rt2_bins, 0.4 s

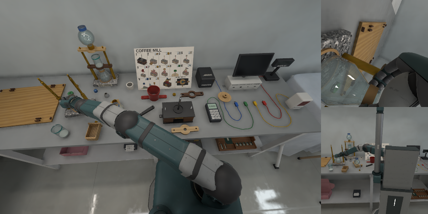R 480 776 133, 83 36 -42, -41 91 -2, 33, tips 16 22 124, 20 70 125, 4 70 125. Base. Head 4 56. Camera 11 179 789, 56 4 -83, 7 -100 0

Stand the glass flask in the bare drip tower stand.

0 128 127 121 128 128 128 205 128 128 128 128 128 128 128 128 128 128 128 128 128 128
